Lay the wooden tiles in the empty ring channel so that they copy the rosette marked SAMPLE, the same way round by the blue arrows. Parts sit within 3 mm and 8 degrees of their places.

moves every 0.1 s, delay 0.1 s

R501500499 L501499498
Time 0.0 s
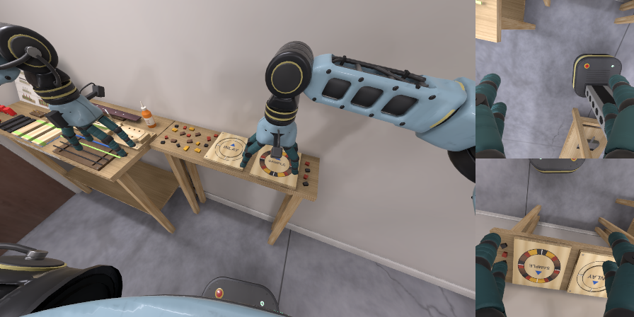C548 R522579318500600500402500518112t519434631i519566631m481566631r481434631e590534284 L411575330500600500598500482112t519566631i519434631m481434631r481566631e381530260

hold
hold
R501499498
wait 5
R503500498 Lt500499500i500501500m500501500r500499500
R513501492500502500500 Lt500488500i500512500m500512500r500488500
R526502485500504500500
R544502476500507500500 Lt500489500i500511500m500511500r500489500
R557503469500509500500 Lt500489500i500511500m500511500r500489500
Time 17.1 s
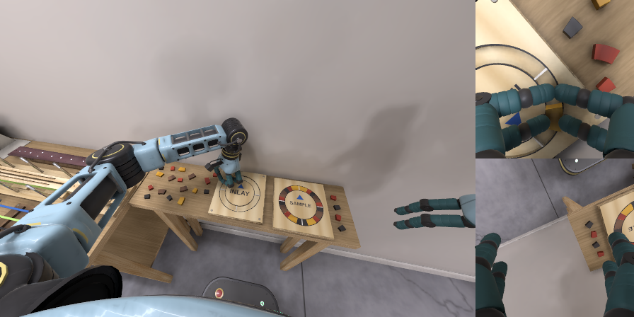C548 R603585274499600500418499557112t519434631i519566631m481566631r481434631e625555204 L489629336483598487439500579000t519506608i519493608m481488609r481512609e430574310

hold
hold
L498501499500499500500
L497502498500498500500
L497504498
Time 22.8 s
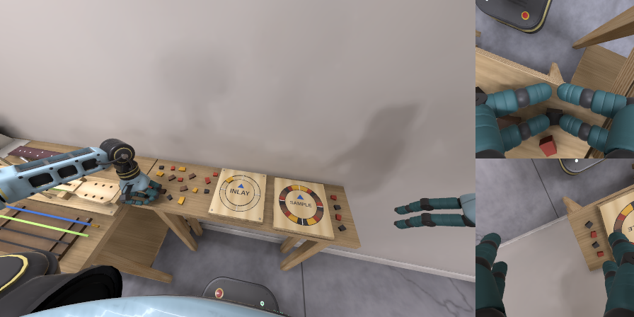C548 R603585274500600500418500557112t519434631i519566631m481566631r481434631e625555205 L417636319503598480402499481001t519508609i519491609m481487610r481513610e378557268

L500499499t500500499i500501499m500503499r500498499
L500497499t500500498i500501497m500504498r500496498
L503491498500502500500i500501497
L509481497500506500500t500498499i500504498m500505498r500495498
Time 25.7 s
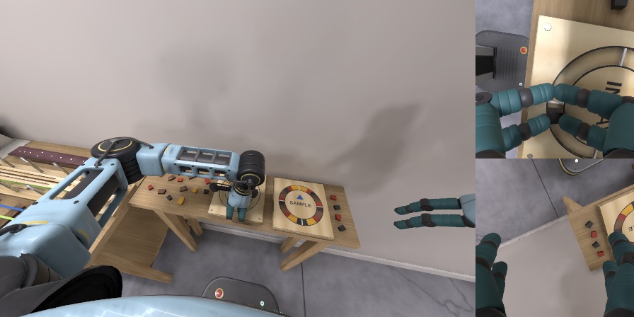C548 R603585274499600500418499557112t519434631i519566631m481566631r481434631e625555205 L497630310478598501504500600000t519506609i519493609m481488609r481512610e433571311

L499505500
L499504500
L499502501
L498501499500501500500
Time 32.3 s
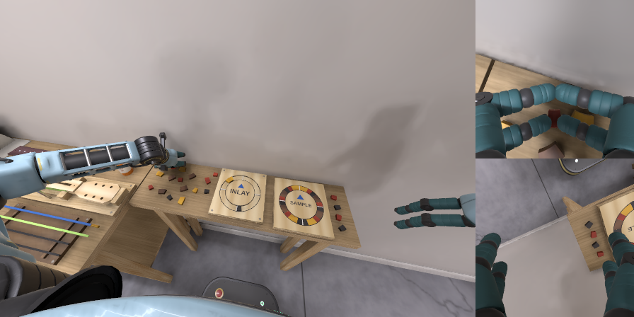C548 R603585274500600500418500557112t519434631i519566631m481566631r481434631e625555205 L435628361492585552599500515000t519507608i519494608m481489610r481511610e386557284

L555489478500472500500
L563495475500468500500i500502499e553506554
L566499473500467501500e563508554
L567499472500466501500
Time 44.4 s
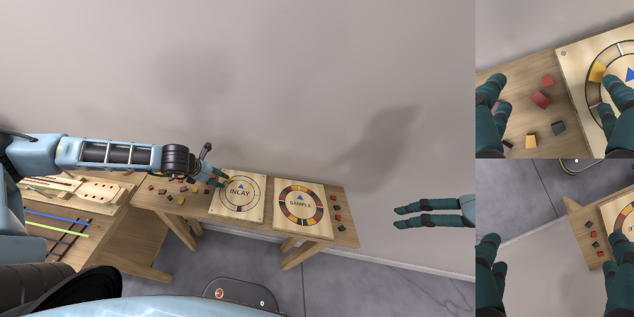C548 R603585274499600500418499557112t519434631i519566631m481566631r481434631e625555205 L476623340525587543586500449094t518555631i519445632m481445631r481555632e394549293

Lt500488496i500510499m500511496r500489497
Lt500489492i500510496m500511492r500489494
Lt500485484i500510490m500514485r500488487
Lt500485484i500516483m500516484r500484483
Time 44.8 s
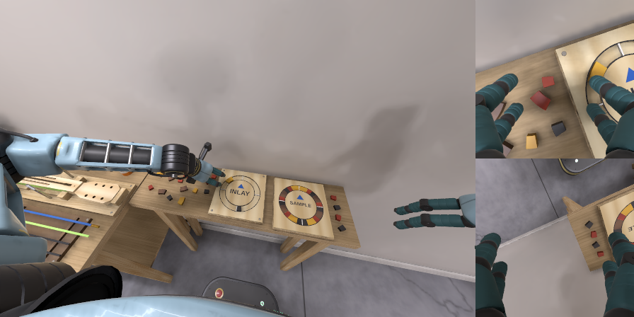C548 R603585274499600500418499557112t519434631i519566631m481566631r481434631e625555205 L476623340525587543586500449069t518541626i519456630m481458627r481543628e394549293

Lt501488487i500515483m500513486r500486485
Lt500491492i500512487m500510490r500489489
Lt500491496i500509491m500508494r500491493
Lt500490498i500508495m500509497r500492496
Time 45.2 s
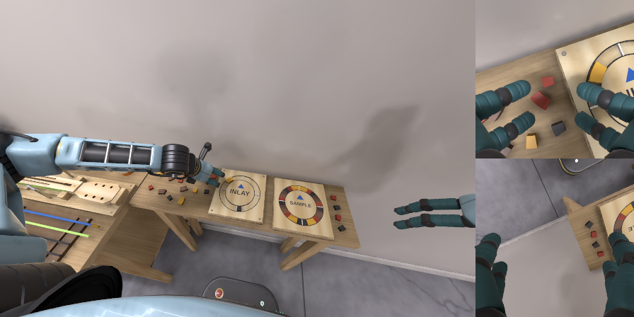C548 R603585274499600500418499557112t519434631i519566631m481566631r481434631e625555205 L476623340525587543586500449037t518525610i519472612m481474611r481527612e394549293

Lt500494500i500509498m500510499r500490499
Lt500495500i500510500m500505500r500494500
Lt500496500i500505500m500505500r500495500
Lt500499500m500501500
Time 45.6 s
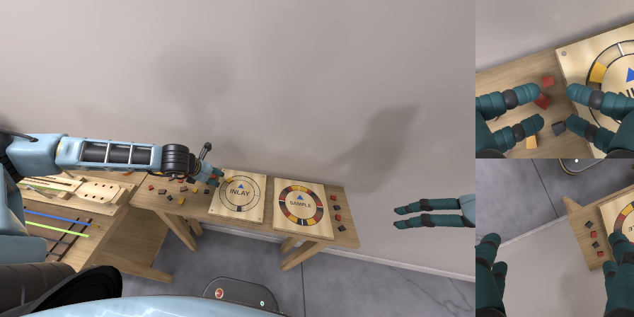C548 R603585274499600500418499557112t519434631i519566631m481566631r481434631e625555205 L476623340525587543586500449018t518517609i519482610m481483609r481518610e394549293

Lt500498499i500502498m500504498r500496498
Lt500499500i500501500m500501500r500499500
Lt500498499i500503499m500503499r500498499
L500499500t500497498i500505497m500504497r500496497
L500499501t500500501i500501500m500500501r500499500
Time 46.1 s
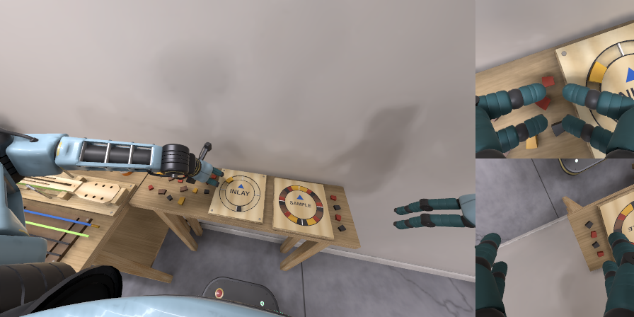C548 R603585274499600500418499557112t519434631i519566631m481566631r481434631e625555205 L476623340525587543586500449010t518513608i519487608m481487607r481513607e394549293

L500499503t500501501m500499501
L501499503
L501500504r500501501
L501500504501500499500
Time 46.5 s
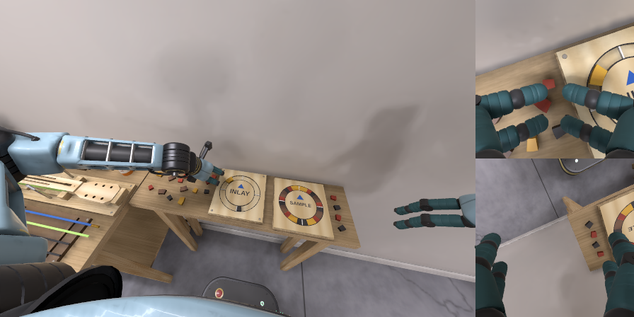C548 R603585274500600500418499557112t519434631i519566631m481566631r481434631e625555205 L476623341525587543586500449012t518514609i519486609m481486609r481514609e395548294

L500500505
L501499505
L501499505
L501499505501499500500
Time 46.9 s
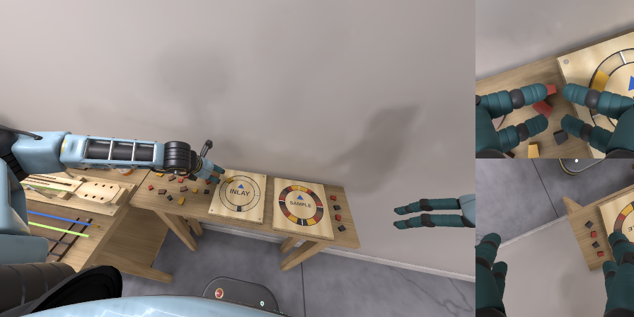C548 R603585274500600500418499557112t519434631i519566631m481566631r481434631e625555205 L477623343526586543586500449013t518514609i519486609m481486609r481514609e395549295

L501500506
L501500506
L502500506
L501501506501500499500
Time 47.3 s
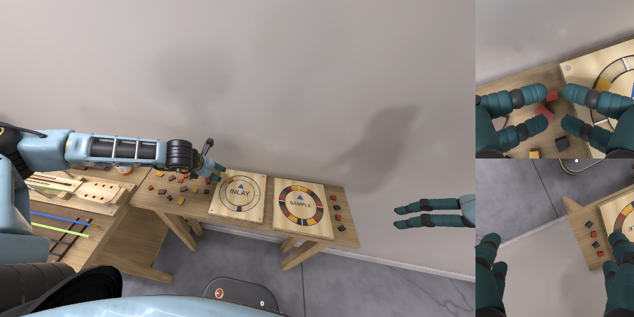C548 R603585274500600500418499557112t519434631i519566631m481566631r481434631e625555205 L477623345525586544586501450013t518514609i519486609m481486609r481514609e396549296

L501502506
L501504506
L501505505
L501506505
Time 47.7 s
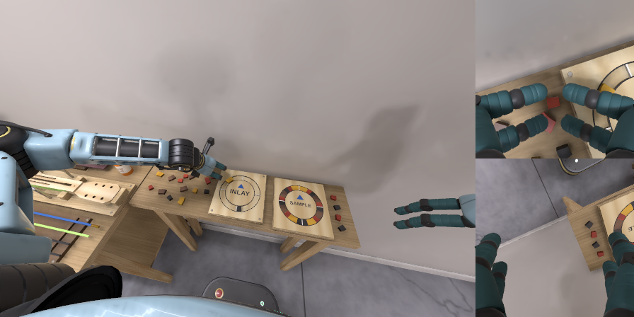C548 R603585274500600500418499557112t519434631i519566631m481566631r481434631e625555205 L478624348526586545586500450013t518514609i519486609m481486609r481514609e397549297

L501506505
L500506504501499500500e505500504
L500506504e504498504
L500505503e503500503
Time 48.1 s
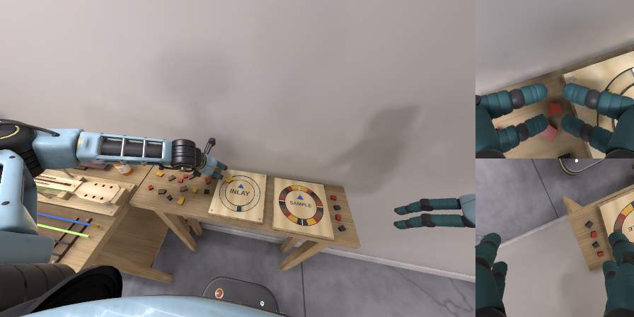C548 R603585274499600500418500557112t519434631i519566631m481566631r481434631e625555205 L478626350526585546587501450013t518514609i519486609m481486609r481514609e399549298

L500505502
L500504501
L500503501
hold
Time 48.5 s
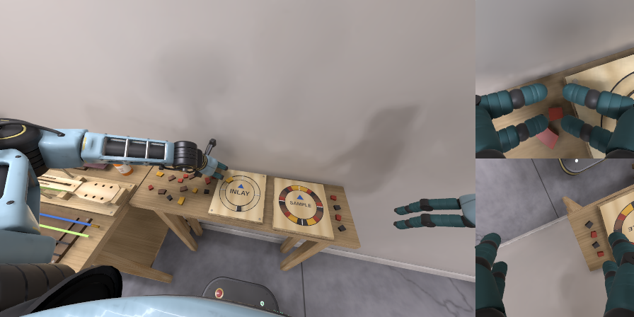C548 R603585274499600500418499557112t519434631i519566631m481566631r481434631e625555205 L479628351525585546587501450013t518514609i519486609m481486609r481514609e400550299

hold
hold
L500507499
L500513499
L499515499
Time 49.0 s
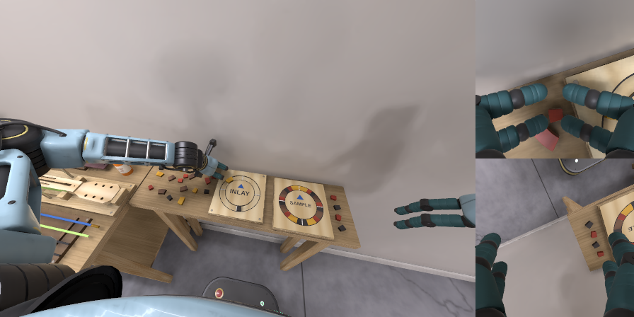C548 R603585274499600500418499557112t519434631i519566631m481566631r481434631e625555205 L479630351525585546587501450013t518514609i519486609m481486609r481514609e400551300

L499512499
L498507500
L498504500
L497501500
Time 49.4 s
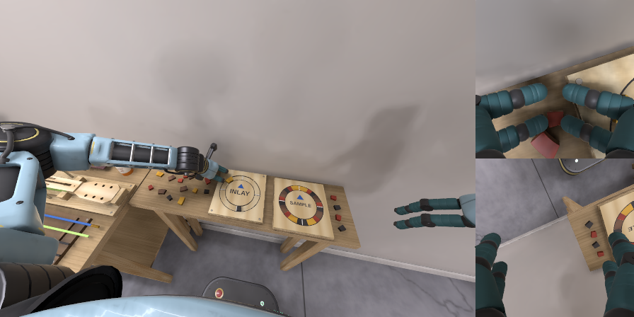C548 R603585274499600500418499557112t519434631i519566631m481566631r481434631e625555205 L479634351525585546587501450013t518514609i519486609m481486609r481514609e401553300

L497501500
hold
hold
hold
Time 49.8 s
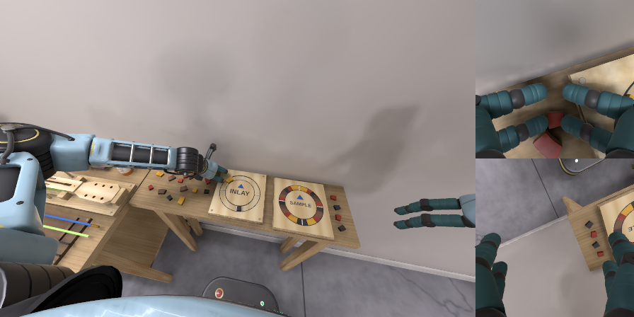C548 R603585274499600500418499557112t519434631i519566631m481566631r481434631e625555205 L478634351525585546587501450013t518514609i519486609m481486609r481514609e401553300

Lr500501501
Lt500496500i500503500m500503500
Lt500495500i500505500m500505500r500500501
Lt500495500
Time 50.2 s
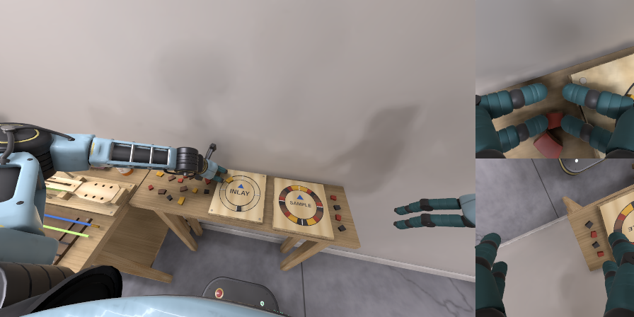C548 R603585274499600500418499557112t519434631i519566631m481566631r481434631e625555205 L478634351525585546587501450010t518513609i519487609m481487609r481514609e401553300

Lt500495500i500505500m500505500
Lt500495500i500505501m500499500
Lt500495500
Lt500500499i500500499m500502499r500499499
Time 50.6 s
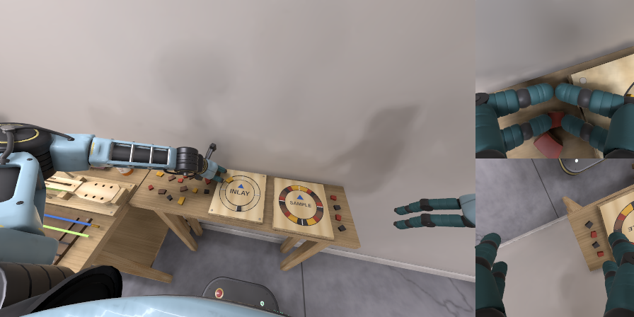C548 R603585274499600500418499557112t519434631i519566631m481566631r481434631e625555205 L478634351525585546587501450000t518506609i519492609m481489610r481515610e401553300

L499498500t500500498i500501498m500504498r500497498
L499496499
L503488496t500498498i500503497m500506497r500495497
L509479491500501499500i500504498
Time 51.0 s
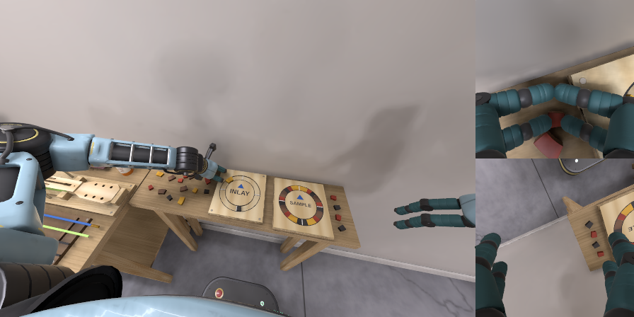C548 R603585274499600500418500557112t519434631i519566631m481566631r481434631e625555205 L478633351525585546587501450000t518506608i519493608m481490609r481514609e400552299

L520475483500503499500i500503498
L530478474500504500500t500500501i500501500m500503498r500497498e513491509
L534489472500504500500e517493513
L530500475500504500500
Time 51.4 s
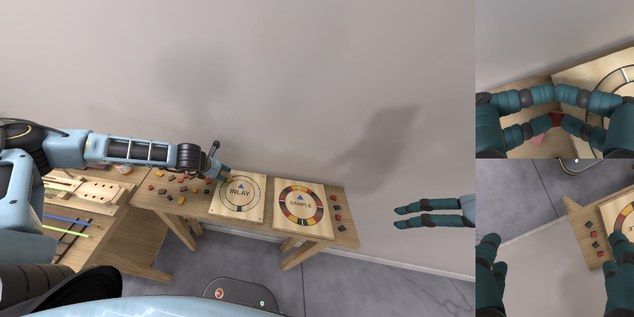C548 R603585274500600500418500557112t519434631i519566631m481566631r481434631e625555205 L485626345527585545585500448000t518506608i519493608m481490609r481514609e403549302

L520505483t500499499
hold
hold
hold
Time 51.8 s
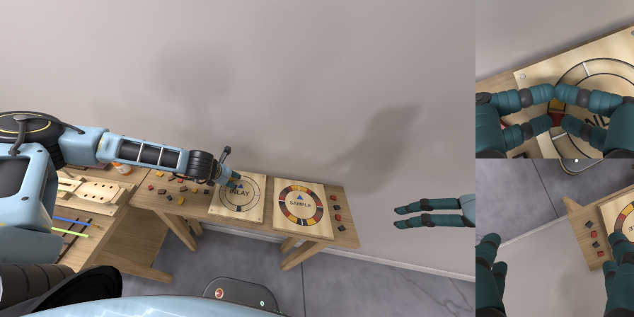C548 R603585274499600500418499557112t519434631i519566631m481566631r481434631e625555205 L492627340528585544584500445000t518506608i519493608m481490609r481514609e407550304

hold
hold
L498501501500501500500
L498502502500503500500
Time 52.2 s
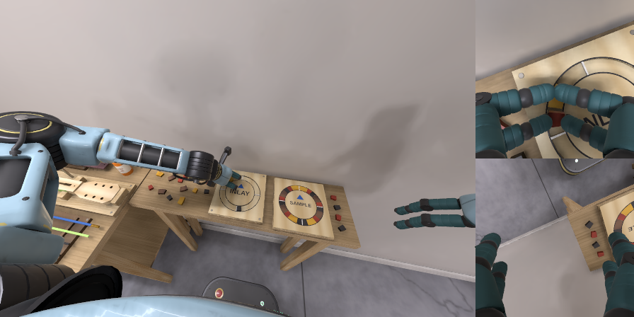C548 R603585274499600500418499557112t519434631i519566631m481566631r481434631e625555205 L492627340529585544584500445000t518506608i519493608m481490609r481514609e407550304

L498504501
L498506500
L499507499
L499506499
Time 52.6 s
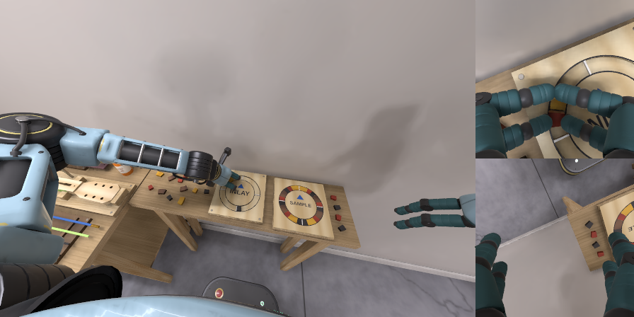C548 R603585274499600500418499557112t519434631i519566631m481566631r481434631e625555205 L492629340530585543582500443000t518506608i519493608m481490609r481514609e407551304

L500504499
L501502498
L500502499
L498501501500502500500
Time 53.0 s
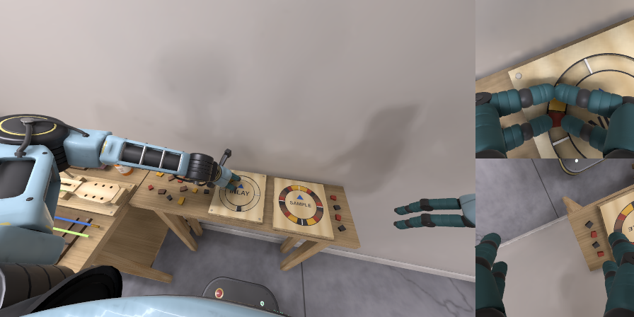C548 R603585274499600500418499557112t519434631i519566631m481566631r481434631e625555205 L492630340530585543582500443000t518506608i519493608m481490609r481514609e407552304

L500501502500505500500
L503501503500508500500
L505501503500510500500
L505501504500512500500r500497499
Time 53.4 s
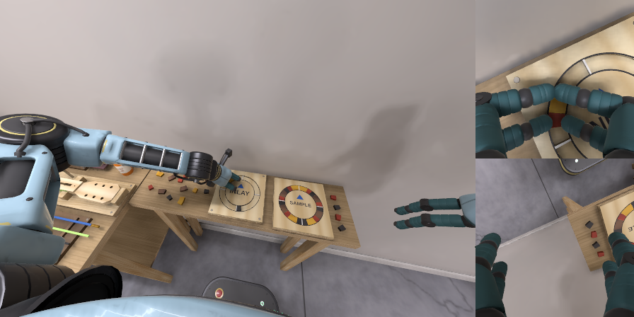C548 R603585274499600500418499557112t519434631i519566631m481566631r481434631e625555205 L493631341533585541577500437000t518506608i519493608m481490609r481514609e407551305

L505501504500512500500
L506501504500512499500
L506501504501512499500
L506501503501513499500
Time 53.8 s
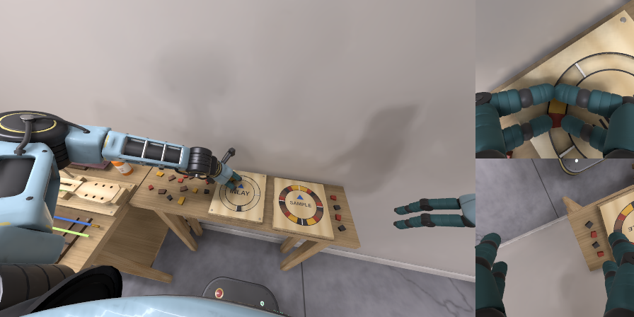C548 R603585274499600500418499557112t519434631i519566631m481566631r481434631e625555205 L495631342538585535568500426000t518506608i519493608m481490609r481514609e408550305

L506501503500513500500e506494503
L506501503500513500500e508492504
L507501503500512500500
L507501502500512499500
